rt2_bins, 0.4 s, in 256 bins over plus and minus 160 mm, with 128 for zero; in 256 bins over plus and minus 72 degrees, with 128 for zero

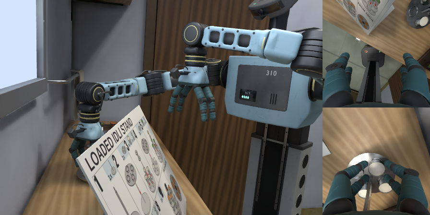R 616 -283 57, 0 1 -100, 44 -90 0, 34, tips 18 -25 131, 19 25 131, -19 25 131, -19 -25 131. L 408 -58 246, 0 0 -100, 0 -100 0, 112, tips 19 66 131, 19 -66 131, -19 -66 131, -19 66 131. Base. Camera 1002 455 386, -67 -72 -17, -74 67 7

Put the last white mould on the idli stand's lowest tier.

0 115 132 199 127 128 112 178 128 128 128 128 128 128 128 128 128 128 128 128 128 128 128 128 128 128 0 128 128 128 128 128 128 128 128 128 128 128 128 128 128 128
